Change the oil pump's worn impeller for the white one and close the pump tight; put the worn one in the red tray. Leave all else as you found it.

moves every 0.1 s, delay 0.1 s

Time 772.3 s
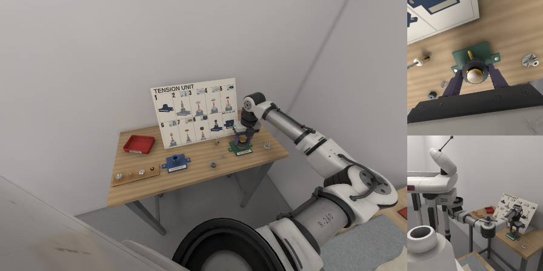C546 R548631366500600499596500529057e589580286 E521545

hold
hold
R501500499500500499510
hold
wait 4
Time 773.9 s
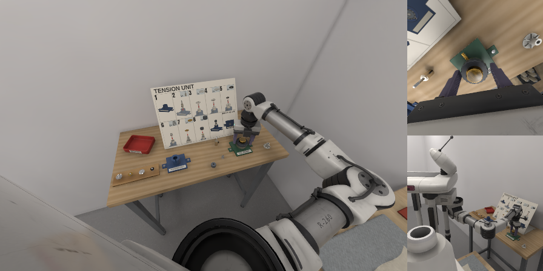C546 R548631366501600499597499478067e589581286 E521545

R500500500500555500500
R500500500500555500500
R500500500500555500500
R500500500500555500500
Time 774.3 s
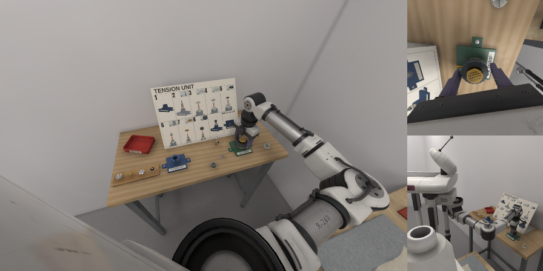C546 R548631366500600499549499413067e589584286 E521545

R499500500500555500500
R500500500500555500500
R500500500500555500500
R500500500499555500500
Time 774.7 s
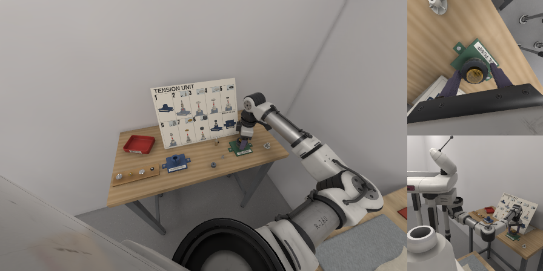C546 R548631366500600500469500405067e588587286 E521545

R500500500500554500500
R500500500500554500500
R500501500500555500500
R500501500500555500500
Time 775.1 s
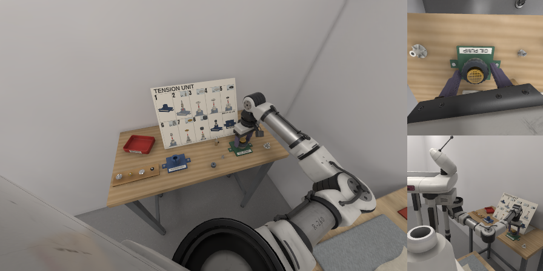C546 R548631366501600499409500458067e588590287 E521545

R500500500500555500500
R500500500500555500500
R500500500500555500500e507452494
R500500500500555500500
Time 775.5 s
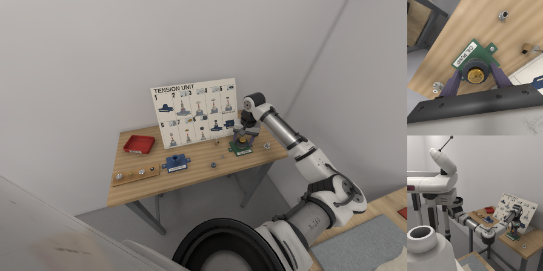C546 R548631366501600499408501538067e587594288 E521545

R502498499501556500500
R499501500501555501500
R501500500500555500500
R500500500500555500500
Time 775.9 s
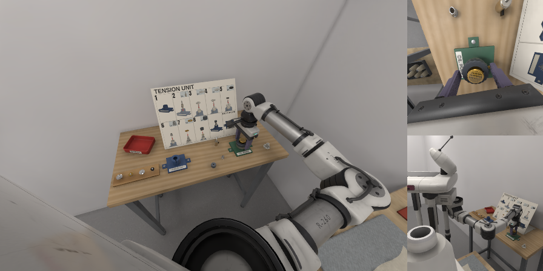C546 R548631366500600499476501597067e588584286 E521545

R500500500500555500500
R500500500500554500500
R500500500500551500500
R500500500500532500500
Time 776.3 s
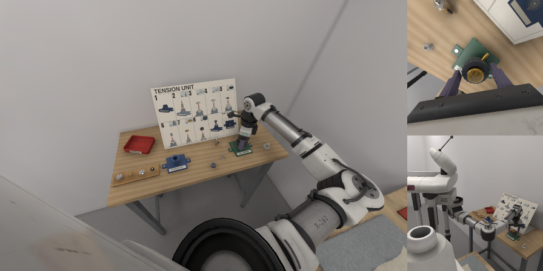C546 R548631366500600499546501589067e588586286 E521545

R500500500500511500500
hold
hold
R500500500500500500460
R500500500500500500460
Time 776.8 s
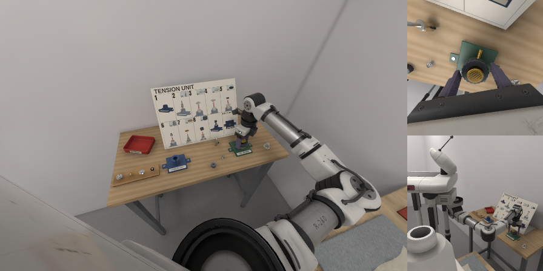C546 R548631366500600499569501572067e588587287 E521545

R500500500500500500460
hold
hold
R500500500500500500460
R500500500500500500490
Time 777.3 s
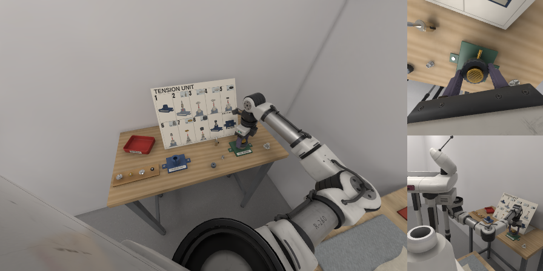C546 R548631366500600499569501572057e588587287 E521545

R500500500500500500490
R500500500500487500490
R500500500500466500500
R500500500500451500500e501498498
R500500500500446500500
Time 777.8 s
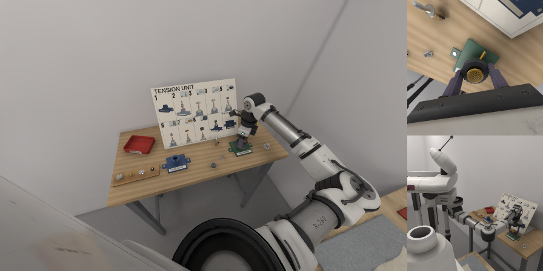C546 R548631366500600499542501591057e588587287 E521545

R500500500500445500500e501495499
R499500499500445500500
R499500499500445500500
R499500499500444500500e500499500
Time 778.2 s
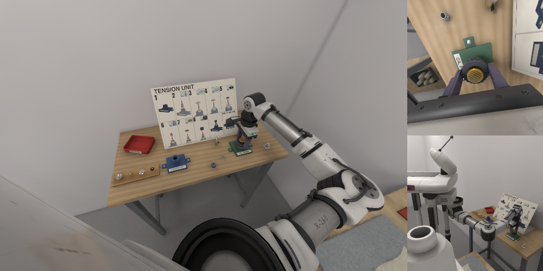C546 R548631366500600499452501588057e588586286 E521545

R500500499500444500500
R500500499500445500500e501497498
R500500499500445500500
R500500499500445500500e500498500
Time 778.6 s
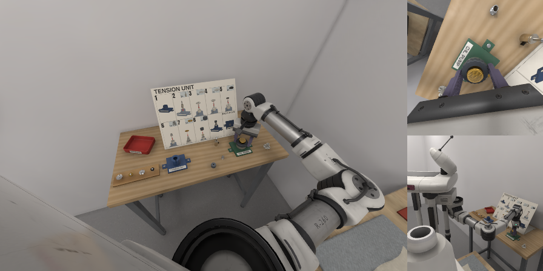C546 R548632366500600499403500524057e588586286 E521545

R500500499500445500500
R500500499500445500500e501497499
R500500498499445500500
R500500499499445500500e500499500
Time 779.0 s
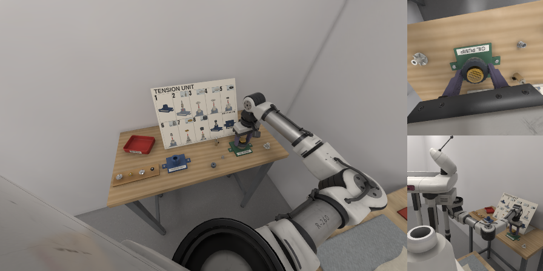C546 R548630366500600499417499444057e588584286 E521545

R501500499500445499500
R501500499500445500500e500498500
R501500499500445500500
R501500499500445500500e501498498
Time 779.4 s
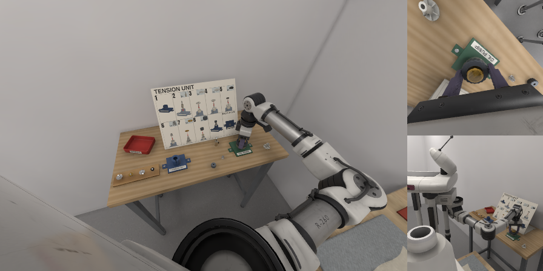C546 R548631366500600499475499403057e588584286 E521545

R501500499500445499500
R501500499500445499500e500498500
R501500500500445500500
R501500500500445500500e501499498
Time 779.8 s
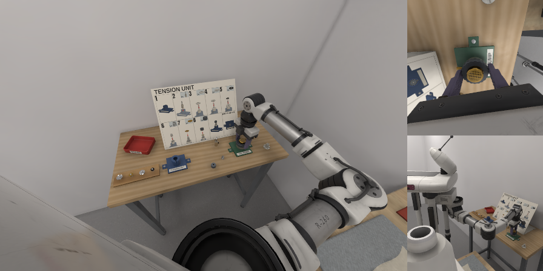C546 R548632366500600499563499422057e588584286 E521545

R501500500500446500500
R501500500500445500500e500498500
R501500500500445500500
R500500500500445500500e500499500
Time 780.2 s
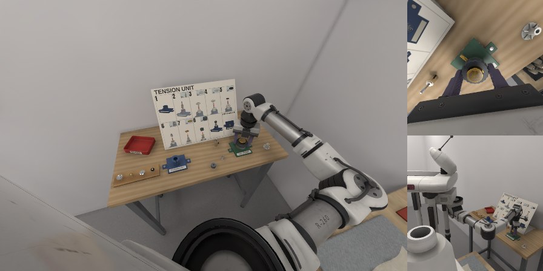C546 R548632366500600499599500483057e588584286 E521545

R500500500500457500500
R500500500500479500500
hold
hold
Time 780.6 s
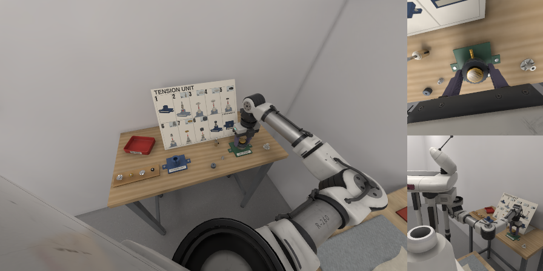C546 R548632366500600499595500532057e588584286 E521545

hold
hold
hold
R499500500
hold
hold
R499500500500500500510
R499500500500500500509
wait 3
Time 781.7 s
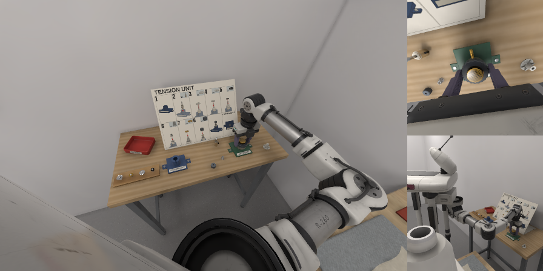C546 R548632366500600499595500531064e588584286 E521545

hold
R501500500500512500500
R501500500500534500500
R500500500500550500500e500501500
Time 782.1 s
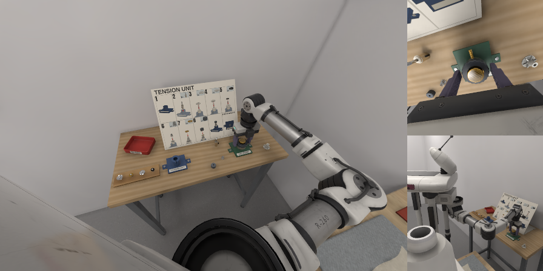C546 R548632366500600499600500509066e588585286 E521545

R500500500500555500500
R500500500500555500500e500500500
R500500500500555500500
R500500500500555500500
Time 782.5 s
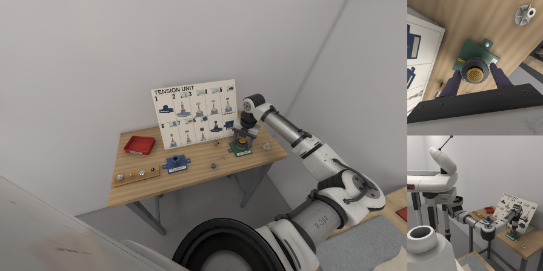C546 R548632366500600499580499441066e588586286 E521545

R500500500500555500500e500501500
R500500500500555500500
R500500500500555500500e500501500
R500500500500555500500
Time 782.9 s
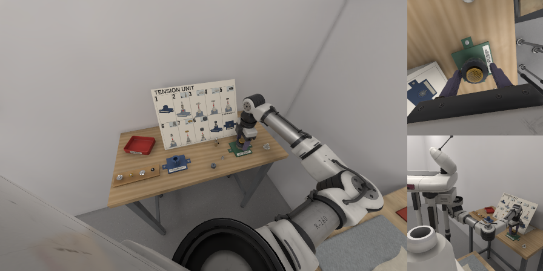C546 R548632366500600499500499400066e588587286 E521545

R500500500500555500500e500500500
R500500500500555500500
R500500500500555500500
R500500500500555501500e499504501
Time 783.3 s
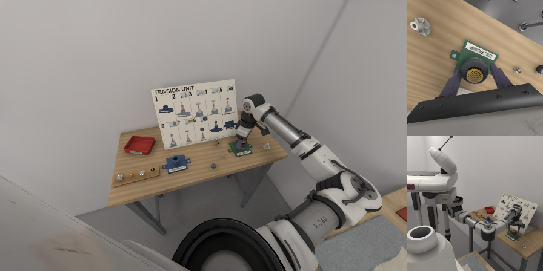C546 R548632366501600499434500425066e588587286 E521545

R500500500500555501500
R500500500500555500500e500500500
R500500500499554500500e502484499
R500500500500555500500
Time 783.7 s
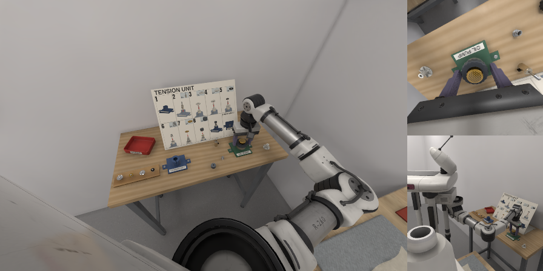C546 R548632366500600499400500508066e588586286 E521545

R500500500500555500500e501493499
R500500500500555500500
R500500500500555500500
R500500500500555500500e500503499
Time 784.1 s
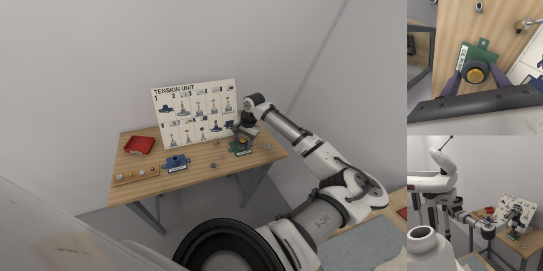C546 R548631366501600499431501572066e588584286 E521545

R500500500500555500500
R500500500500555500500e500501500
R500501500501555500500
R500500500501555500500e501501498
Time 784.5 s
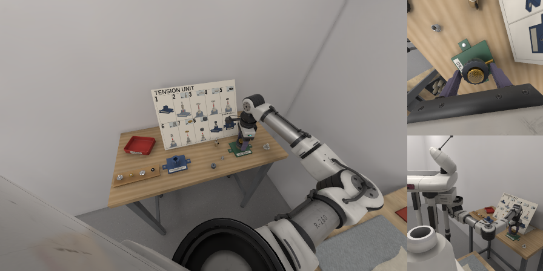C546 R548632366500600499517501599066e588586286 E521545

R500499500500555500500
R500499500500542500500
R500500500500520500500
hold
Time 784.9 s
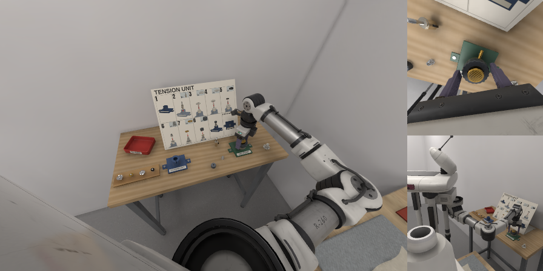C546 R548632366500600499568500574066e588587287 E521545

hold
R500500500500500500460
R500500500500500500460
R500500500500500500460
R499500500500500500460
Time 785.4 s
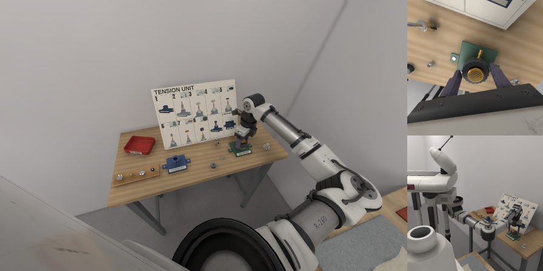C546 R548632366500600499569500572057e588587286 E521545

R499500499500496500490e501498498
R499500499500477500490e501496499
R499500499500456500490
R499500499499446500500e500499500
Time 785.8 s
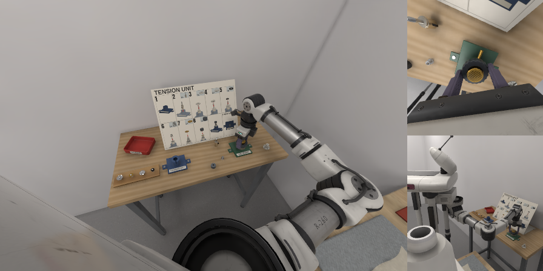C546 R548631366501600499551500586057e588585286 E521545

R499500499499444500500
R499500499500444500500e500497500
R499500499499444500500
R499500499499444500500e500496501
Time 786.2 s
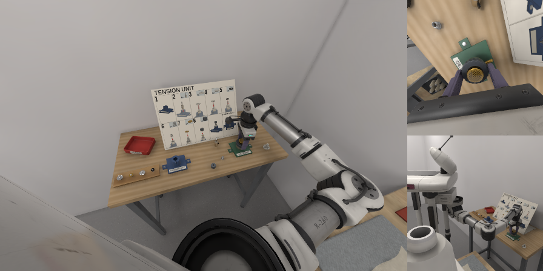C546 R548632366500600500481501598057e588586286 E521545

R499500499499444500500
R499500499499444500500e500499500
R499500499499444500500
R499500499499444500500e500498500
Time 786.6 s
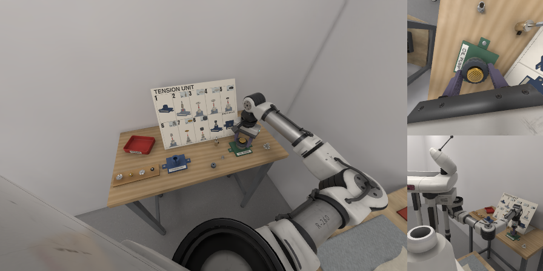C546 R548632366500600499415500553057e588584286 E521545

R499500499499444500500
R499500498500444499500e500497500
R499500498500444499500
R500500499499444499500e500495501
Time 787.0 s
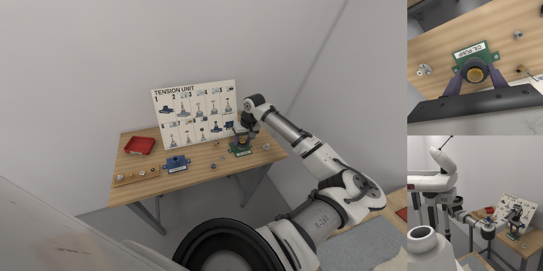C546 R548632366500600500404500473057e588585286 E521545

R500500499499444499500
R500500499500445499500
R500500499500445500500e500497500
R500500499500444500500
